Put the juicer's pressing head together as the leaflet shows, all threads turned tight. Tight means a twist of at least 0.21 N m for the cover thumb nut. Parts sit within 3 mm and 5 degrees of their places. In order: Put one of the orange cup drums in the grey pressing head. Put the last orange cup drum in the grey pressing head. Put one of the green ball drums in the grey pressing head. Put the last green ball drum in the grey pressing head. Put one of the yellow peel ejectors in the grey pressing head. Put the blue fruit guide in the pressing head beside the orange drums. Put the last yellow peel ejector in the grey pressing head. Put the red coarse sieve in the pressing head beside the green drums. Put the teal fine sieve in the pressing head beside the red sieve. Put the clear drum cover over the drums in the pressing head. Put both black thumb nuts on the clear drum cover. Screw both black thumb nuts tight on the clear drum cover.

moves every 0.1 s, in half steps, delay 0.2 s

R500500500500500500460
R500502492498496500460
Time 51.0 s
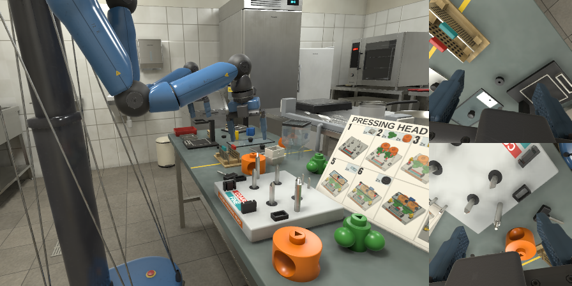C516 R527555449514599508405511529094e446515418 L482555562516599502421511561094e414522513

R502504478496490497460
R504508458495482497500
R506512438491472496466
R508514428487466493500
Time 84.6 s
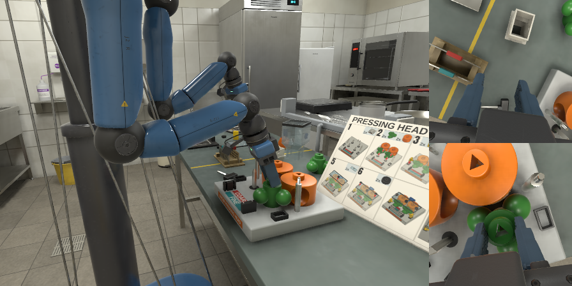C516 R540578414534594505514500401044e452531370 L532546516532594514555494416044e450531480

R490472499 L527508492500506502500
R487458486500506500500 L549518486501512502500
R487448462502514500500 L573526479502518500500
R491450438504522501500 L589532475502522500500
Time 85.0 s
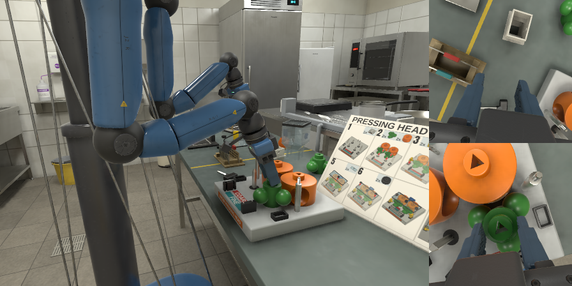C516 R539574414535594505513500401044e451531369 L536547515531594513552495415044e454531482

R495460420505530503500 L596534473502526500500
R499468413506534501500 L596534471502526500500
R502470412504534501500 L596534471502524500500
R502468410504534501500 L598534471502524500500
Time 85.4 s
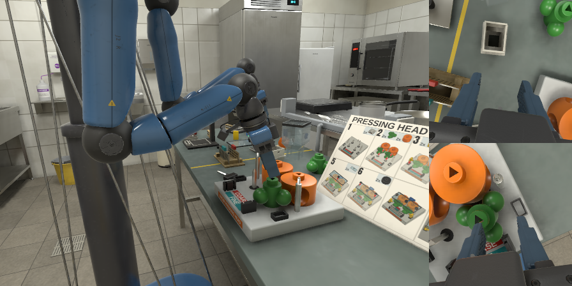C516 R537565402534594502498503400044e447530369 L553554510532594510538496408052e464531485

R500468409504536501500 L598534471500526500500
R500470411504536499500 L598534471500526498500
R502468410504534499500 L598534471502526499500
R502468410504534499500 L591532474502524499500
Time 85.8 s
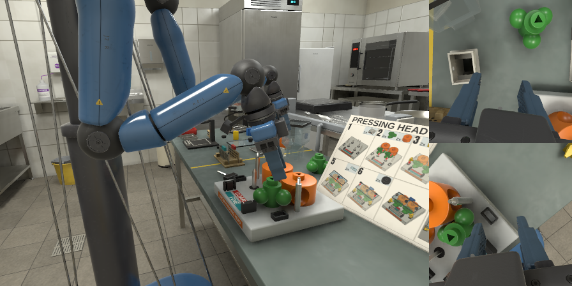C516 R537557380533594497469508405044e443529374 L577563503533594504518498402052e484528488

R502468410504534499500 L583528476502522499500
R501470416502534499500 L567522480500518498500
R501474424502530499500 L547514487500512498500
R501478440502524499500 L524508494500506498500
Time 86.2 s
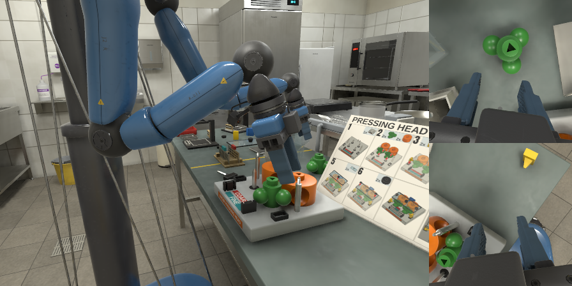C516 R537551363533594493448511415044e447530378 L595569498533594500502500400052e496523488

R500484459500516498500 L509502498500502498500
R500492477500508500500
R499496489500504500500
hold
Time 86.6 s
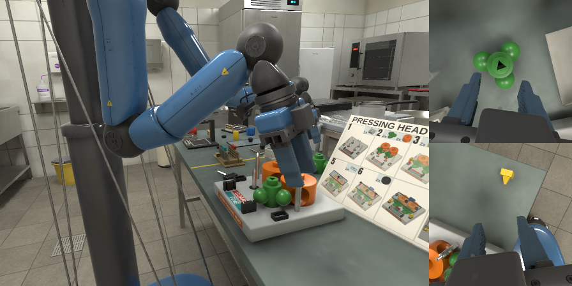C516 R537546349532594489434514426044e453531379 L602571496534594499497500400052e502520488

hold
hold
L504514501
L508530500
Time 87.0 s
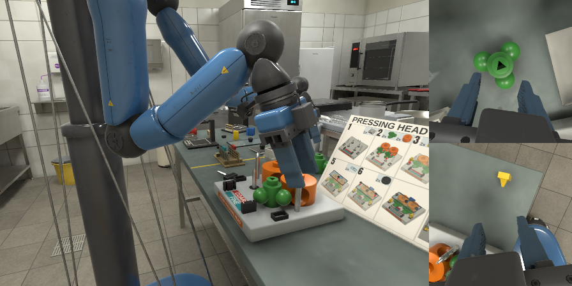C516 R537546348532594488433514427044e454531379 L602571496534594499497500400052e502520488

L515546500
L519556499
L519552499
L516542500
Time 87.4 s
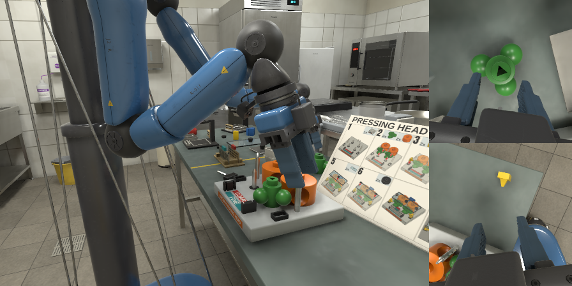C516 R537546348532594488433514427044e454531379 L604579496534594499497500400052e504519488

L513530499
L506522500
L502512500
hold
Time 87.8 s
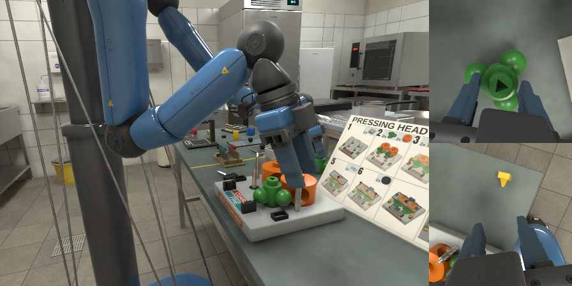C516 R537546348532594488433514427044e454531379 L607588496534594499497500400052e509516489

L500498500
L500498500500500500473
hold
hold
hold
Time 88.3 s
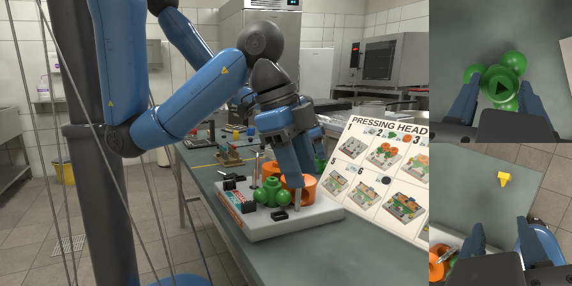C516 R537546348532594488433514427044e454531379 L608589496534594499497500400051e510515489

hold
hold
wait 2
L498480500
L497458497
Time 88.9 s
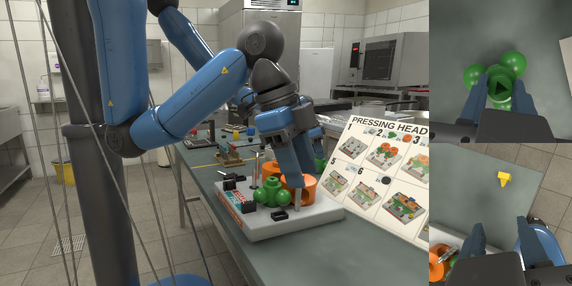C516 R537546348532594488433514427044e454531379 L608589496534594499497500400034e510515489

L485432488500502498500
L469414478502504499500
L456406470
L453404467502504500500
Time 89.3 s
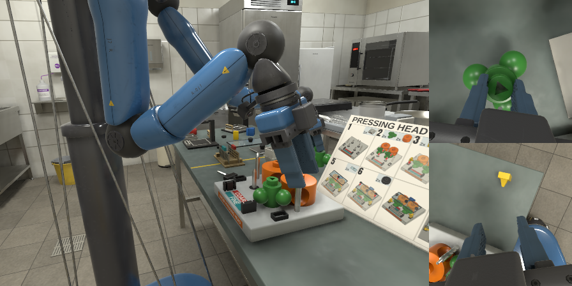C516 R537546348532594488433514427044e454531379 L604576493534594499495501400034e504519487

L451408465
L450412462502504500500
L442420459500504500500
L434432452500504500500
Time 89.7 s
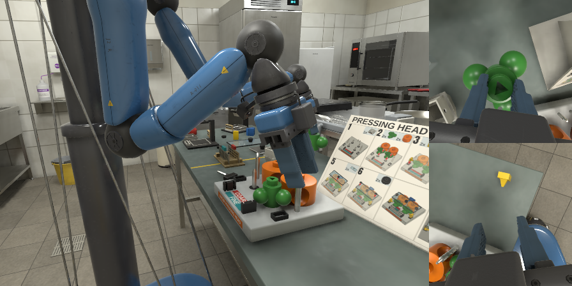C516 R537546348532594488433514427044e454531379 L593556485534594500492502400034e496523484

L422456443498506501500
L415478437496506501500
L411492436496506501500
L409498436496506501500
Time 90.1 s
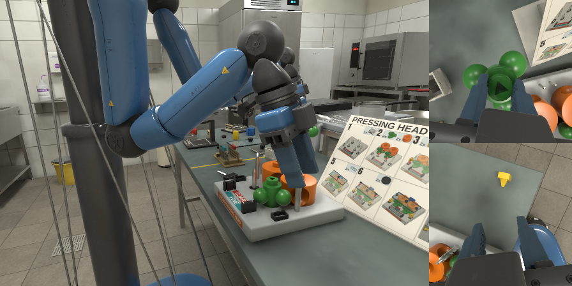C516 R537546348532594488433514427044e454531379 L579546476534594498489501401034e490526482

L409500436496506501500
L410500434
L410500434498504501500
L409500436497506503500
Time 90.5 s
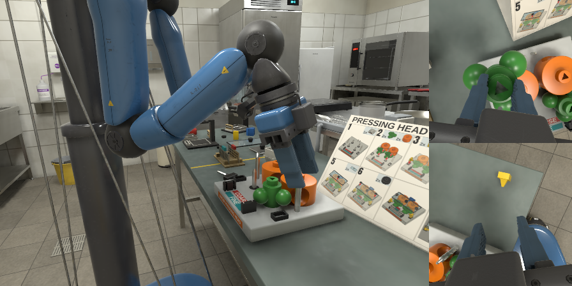C516 R537546348532594488433514427044e454531379 L560545461534594494485499401034e474530480

L411506436498506501500
L414516439498506501500
L432538452500506500500
L455554468502504499500
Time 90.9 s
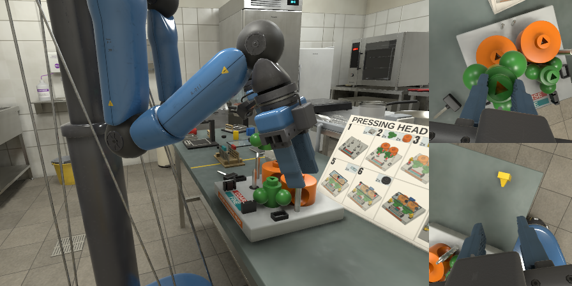C516 R537546348532594488433514427044e454531379 L540546447533594492482498402034e461531482

L477550484502502499500
L493536494
L500518500502500500500
L500504500
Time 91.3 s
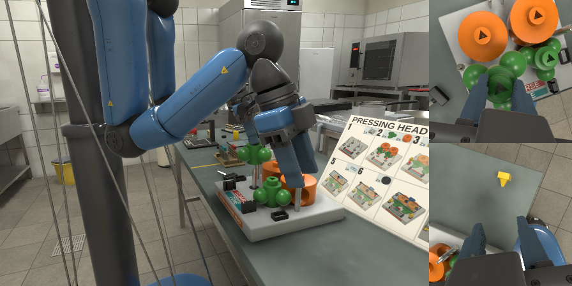C516 R537546348532594488433514427044e454531379 L532557442533594492479499402034e451531489

hold
hold
hold
hold
L498506500499500496500
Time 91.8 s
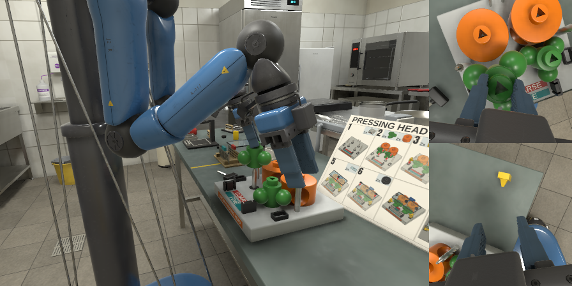C516 R537546348532594488433514427044e454531379 L532558441533594493479500402034e451531489

L496514501500500494500
L496518501
L498516500
L500520500
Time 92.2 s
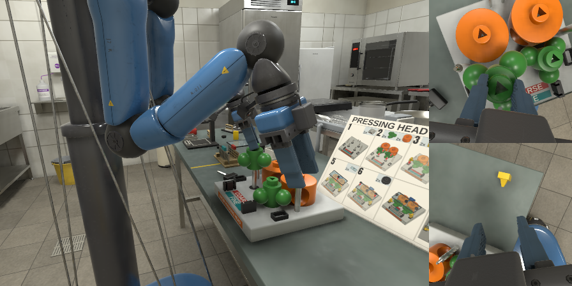C516 R537546348532594488433514427044e454531379 L531561442536593493479501402034e449531491

L500528500
L500536500
L498542500
L498544501
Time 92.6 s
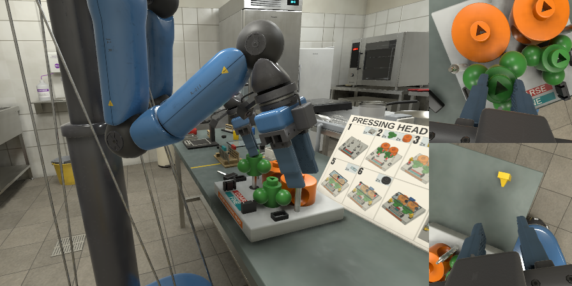C516 R537546348532594488433514427044e454531379 L531567441536593493479500402034e447530492

L500542502
L500534500
L498522500
L498510500
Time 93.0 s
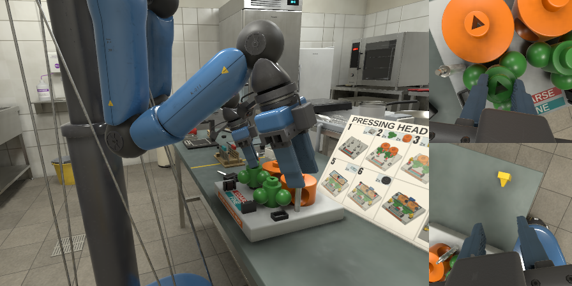C516 R537546348532594488433514427044e454531379 L531576441536593493480500402034e446530493

hold
hold
L500500502500500500510
hold
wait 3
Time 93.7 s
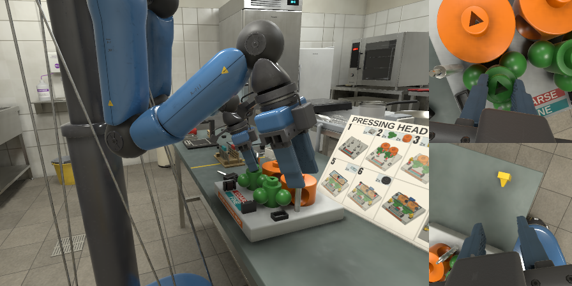C516 R537546348532594488433514427044e454531379 L531578441536593493479500402034e446530493

L500500500
R502502499500496500490 L496490499
R505508495498490501500 L489474501
R509516490497482503500 L488460515498496500500
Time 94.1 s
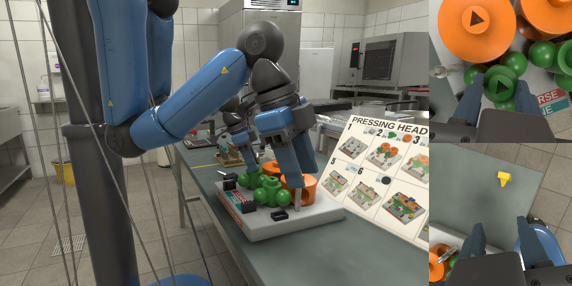C516 R537546348532594488433514427044e454531379 L531578442536593493479500402044e446530493

R512524486497474505500 L488452540498486501500
R517530484496470507500 L492454562495476503500
R519532484494466507500 L499464578495470503500
R517530482494464507500 L505470584495466503500
